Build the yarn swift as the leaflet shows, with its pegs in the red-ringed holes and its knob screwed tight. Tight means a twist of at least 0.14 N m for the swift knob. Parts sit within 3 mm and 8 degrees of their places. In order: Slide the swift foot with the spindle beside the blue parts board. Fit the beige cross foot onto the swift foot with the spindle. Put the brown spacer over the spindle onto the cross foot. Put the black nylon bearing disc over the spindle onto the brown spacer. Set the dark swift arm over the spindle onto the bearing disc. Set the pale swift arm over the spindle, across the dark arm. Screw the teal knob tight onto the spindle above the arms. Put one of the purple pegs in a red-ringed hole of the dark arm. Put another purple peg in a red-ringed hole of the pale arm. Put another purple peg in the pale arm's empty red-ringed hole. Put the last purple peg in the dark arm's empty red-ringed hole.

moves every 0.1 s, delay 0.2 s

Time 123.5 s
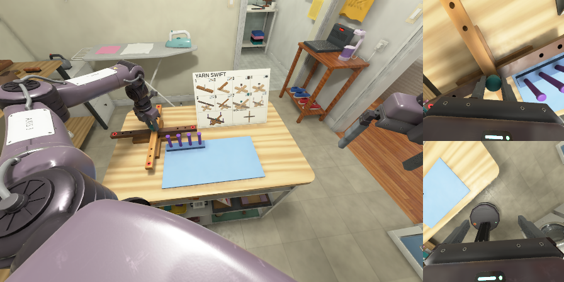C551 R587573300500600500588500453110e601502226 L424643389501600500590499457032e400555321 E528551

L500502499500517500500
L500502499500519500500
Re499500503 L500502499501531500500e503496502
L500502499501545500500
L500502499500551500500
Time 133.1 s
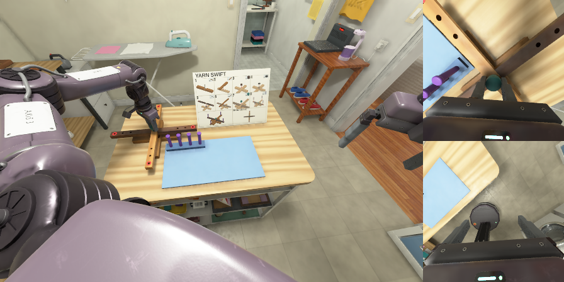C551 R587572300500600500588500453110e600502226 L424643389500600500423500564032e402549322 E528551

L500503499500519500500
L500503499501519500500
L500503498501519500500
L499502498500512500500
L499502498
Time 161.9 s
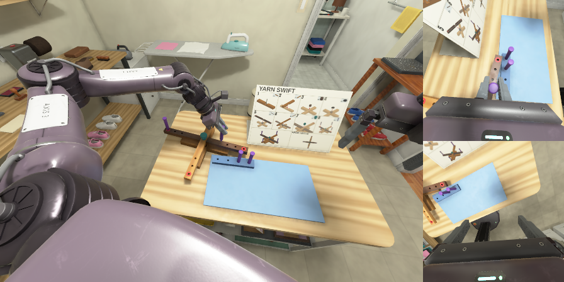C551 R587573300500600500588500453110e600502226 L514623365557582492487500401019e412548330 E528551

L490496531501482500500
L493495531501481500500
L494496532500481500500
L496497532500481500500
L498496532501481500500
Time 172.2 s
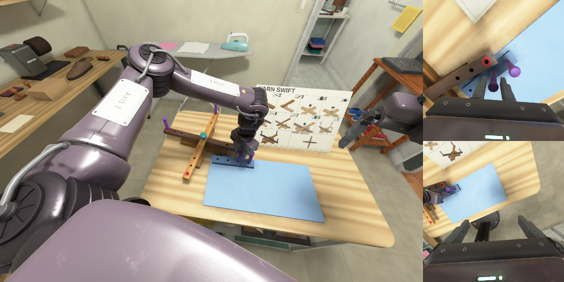C551 R587573300500600500588500453110e600502226 L530645348500600500560500420030e463544338 E528551

L499499499500500500470
hold
hold
hold
hold
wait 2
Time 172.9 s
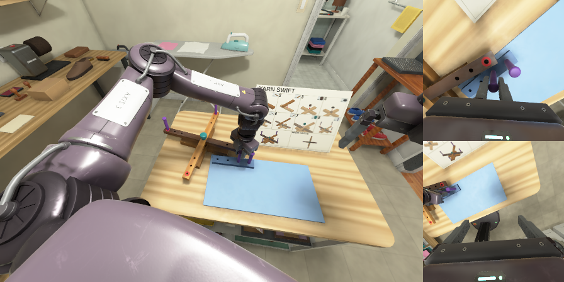C551 R587573300500600500588500453110e600502226 L530645348500600500560500420020e463544338 E528551

hold
L499487499
L499474499e498485498
L498461499e497480497
L497454497499501500500e496475495
L493458490499507500500e492470493
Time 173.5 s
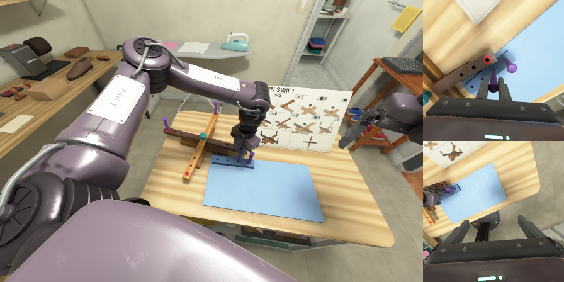C551 R586573300500600500588500453110e600502226 L530638348500600501560500420019e462541338 E528551

L487468483500513500500e488473493
L483481479500516500500e485483495
L480492477500518500500e484490497
L479499478500518500500e484496499
L478501480500518500500
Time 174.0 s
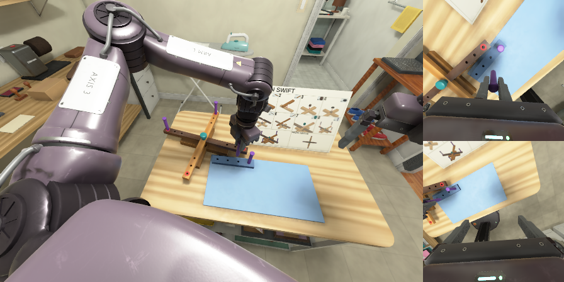C551 R587573300500600500588500453110e600501226 L524620341500600500542500409019e455527335 E528551

L475501482500519501500
L473500485500519501500
L471500488500518500500
L470500492500518500500
L468501494500518500500
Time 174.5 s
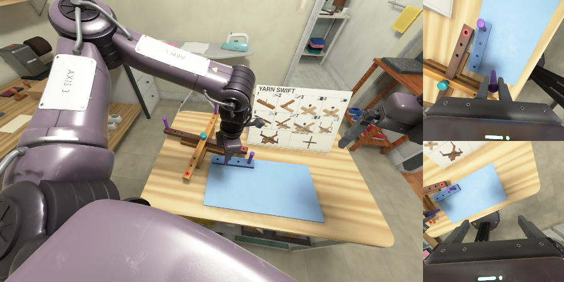C551 R587573300500600500588500453110e600502226 L511621331500600501508501400019e443526334 E528551

L464501495500517500500e467501492
L456501495500511500500e458503487
L449501494
L448501493
L454502494500500501500
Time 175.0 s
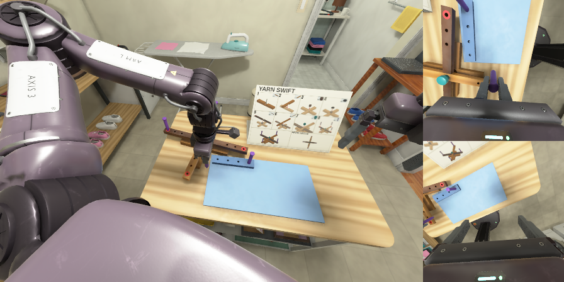C551 R587573300500600500588500453110e600502226 L490622329501600501480501402019e423527329 E528551

L468507495
L482511497
L493508499
hold
hold
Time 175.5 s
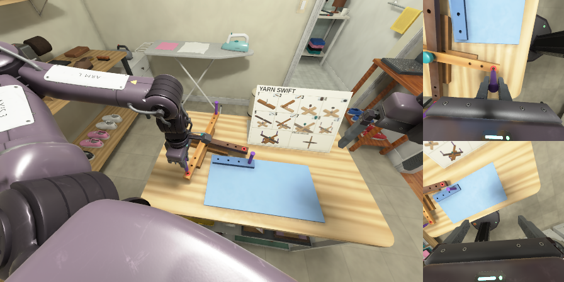C551 R587573300500600500588500453110e601502226 L473625327500600500480500402019e403537321 E528551

L500499498
hold
hold
L501503498
L502507498
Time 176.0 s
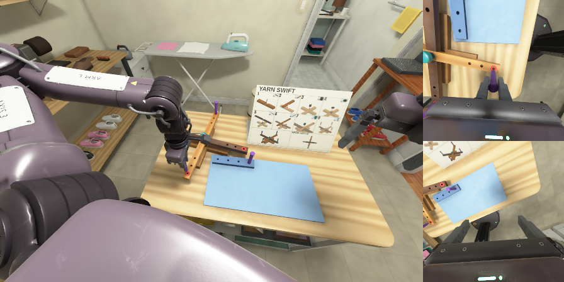C551 R587573300500600500588500453110e601502226 L473626327500600500480500402019e402538320 E528551

L502507498
L501506498
L499504499
L499503499
L500502498
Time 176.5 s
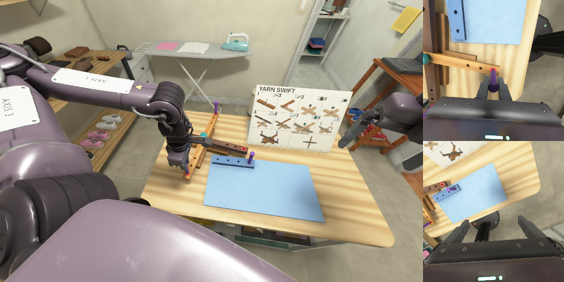C551 R587573300500600500588500453110e600502226 L473629326500600500480500402019e403538321 E528551

L500502499
L500502499
L500502499
L500502499
L500503499
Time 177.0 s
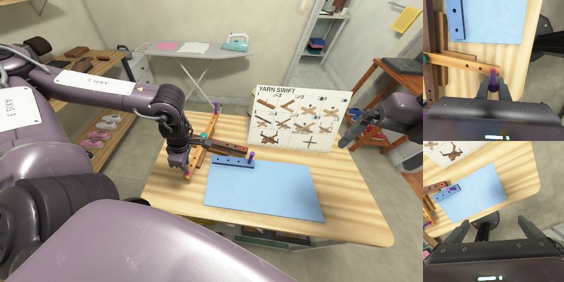C551 R587573300500600500588500453110e600502226 L473631326500600500480500402019e404539322 E528551

L500503499
L500503499
L500502499
L500501499
hold
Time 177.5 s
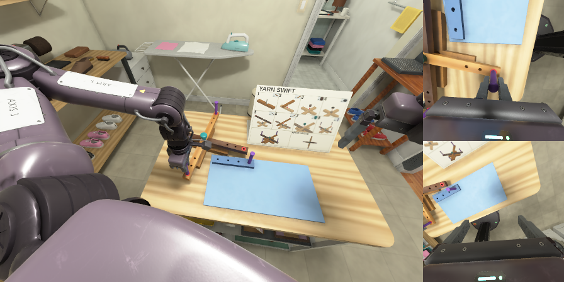C551 R587573300500600500588500453110e600502226 L473633326500600500480500402019e404539322 E528551

L500500498
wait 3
L500499499
hold
L501499499
hold
hold
